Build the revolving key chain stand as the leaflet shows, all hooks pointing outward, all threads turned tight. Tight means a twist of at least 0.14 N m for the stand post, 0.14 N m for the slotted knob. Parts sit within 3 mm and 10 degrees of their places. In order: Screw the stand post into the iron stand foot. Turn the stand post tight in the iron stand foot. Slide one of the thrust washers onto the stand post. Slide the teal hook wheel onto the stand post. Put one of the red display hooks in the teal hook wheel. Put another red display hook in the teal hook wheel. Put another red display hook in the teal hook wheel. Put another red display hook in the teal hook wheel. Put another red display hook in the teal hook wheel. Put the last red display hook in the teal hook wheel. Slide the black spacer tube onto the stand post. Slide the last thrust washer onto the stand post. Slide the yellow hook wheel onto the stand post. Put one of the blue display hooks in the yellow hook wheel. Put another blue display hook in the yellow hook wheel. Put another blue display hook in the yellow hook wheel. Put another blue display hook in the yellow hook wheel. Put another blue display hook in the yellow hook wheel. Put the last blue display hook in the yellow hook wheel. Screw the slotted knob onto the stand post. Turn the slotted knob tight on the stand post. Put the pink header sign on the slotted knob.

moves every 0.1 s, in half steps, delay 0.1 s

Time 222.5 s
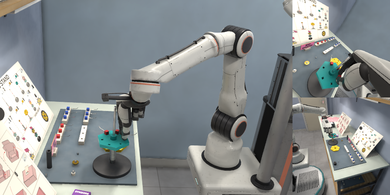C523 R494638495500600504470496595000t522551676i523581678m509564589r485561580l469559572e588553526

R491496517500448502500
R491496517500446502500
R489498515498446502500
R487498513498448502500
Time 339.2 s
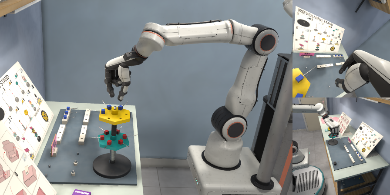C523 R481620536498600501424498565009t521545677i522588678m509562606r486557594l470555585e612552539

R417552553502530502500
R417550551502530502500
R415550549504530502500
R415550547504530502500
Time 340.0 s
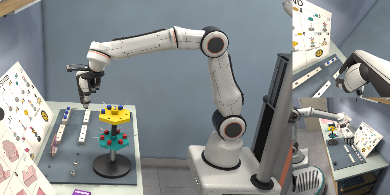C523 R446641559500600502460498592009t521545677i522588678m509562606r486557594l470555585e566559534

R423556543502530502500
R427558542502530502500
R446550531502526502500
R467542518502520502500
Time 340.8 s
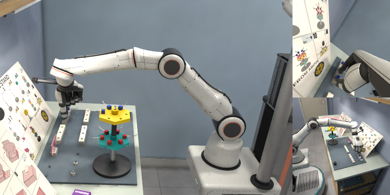C523 R424662571501600503491497600009t521545677i522588678m509562606r486557594l470555585e534582536

R502510500
hold
hold
R502502498i500495500
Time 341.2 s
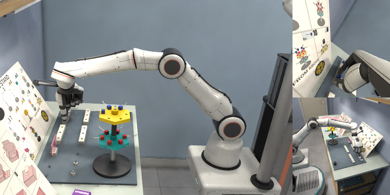C523 R424664571500600504492496600008t521545677i522587678m509562606r486557594l470555585e534582536

R502498498
Ri500494500
Rt500501500i500497499
Rt501506499i501495498m500500498r500500499l500500499
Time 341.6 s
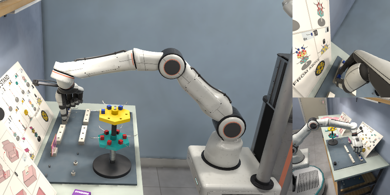C523 R424664571500600504491496600006t521545677i522583678m509562606r486557594l470555585e534582536

Rt501510498i502492497m500499495r500500496l500500496
Ri501493498l501500496
Rt500506498i500496499m500500495r500500496l501501496
Ri500496499m500500495r500500496l501501496
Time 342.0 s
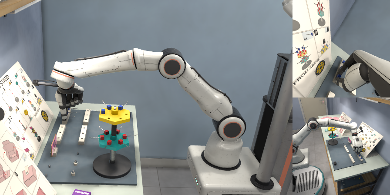C523 R424664571500600503491497600001t522548676i523579677m509561601r486557590l470555581e534582536

R500496502t500507498i501494498r500500496
R500490504t500508498i501493498m500500496r500501496l500501497
R502484502t501508498m500500496r500501496l500501497
R502476500
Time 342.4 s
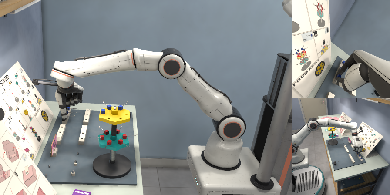C523 R424663571500600503491497600000t521549676i523579677m509562597r486557586l470557578e534582536

R504466498i501492498m500500496r499501496l500501497
R506452494m500500496l500501497
R519432481
R532418468m500501497r500502498l500501498
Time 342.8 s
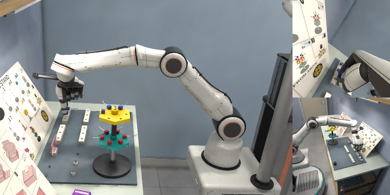C523 R425655570500600503491497600000t521549676i523579678m509562591r486559581l469558573e535580536

R543416455500502500500
R551424447
R556428439
R560432438
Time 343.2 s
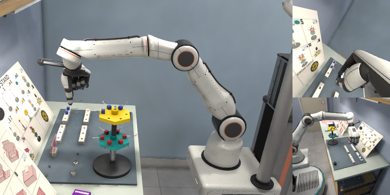C523 R434637560499600503492497600001t521549676i523579678m509563589r486560580l469559572e544572533

R562438434
R564442434
R566444432500502496500
R564446432
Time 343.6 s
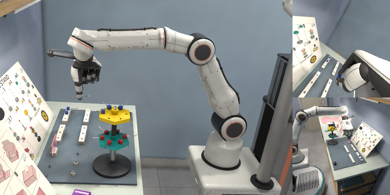C523 R447624546499600504492496600001t521549676i523579678m509563589r486560580l469559572e556564529

R566448430
R568450430
R568454430
R567454428498502498500
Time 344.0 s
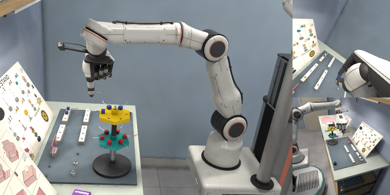C523 R461613530499600504493496600001t521549676i523579678m509563589r486560580l469559572e566559526

R569456426
R571460428
R571464428
R573468424
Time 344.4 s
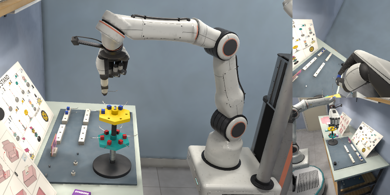C523 R476604514499600504494496600001t521549676i523579678m509563589r486560580l469559572e575556524

R571480424
R571492424500502496500
R560516438
R545536453
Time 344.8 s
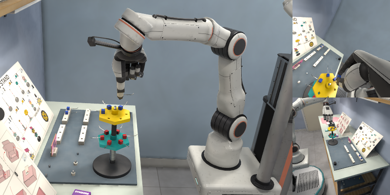C523 R490600498499600504495496600001t521549676i523579678m509563589r486560580l469559572e581555522

R526542476
R512534493
R504518500
R502504502498500500500
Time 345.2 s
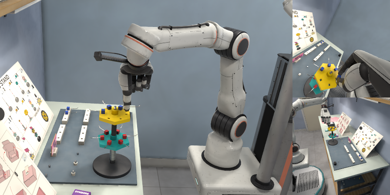C523 R495608493500600505495495600001t521549676i523579678m509563589r486560580l469559572e583555522

hold
hold
R502504502t502507499i502491497m500501499r499501499
R502510504
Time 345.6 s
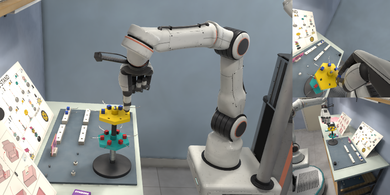C523 R495608493500600504495496600001t521549676i523579678m509563589r486560580l469559572e583555522

R500512506
R500510504
R502510504
R502510504500496500500
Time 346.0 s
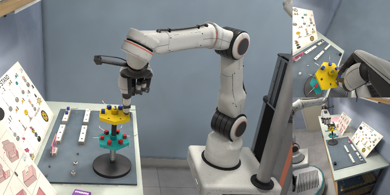C523 R495611494500600504495496600001t522549676i524578678m509564589r485561579l469559572e583555522

R502506508500488500500
R499500510500478500500
R497498516498464500500
R495498518498452502500
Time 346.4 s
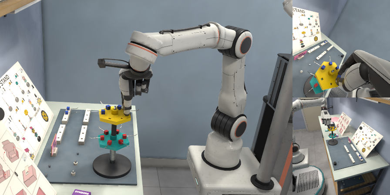C523 R495613495500600504486496599001t522549676i524578678m509564589r485561579l469559572e586554524

R495496520498448502500
R493496518500448502500
R491498517500448502500
R489498517500448502500
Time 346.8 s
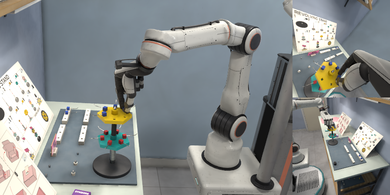C523 R493613498500600503446497584001t522549676i524578678m509564589r485561579l469559572e596552533

R487496517498448502500
R487496513498448504500
R489498511498458504500
R492498507498470502500
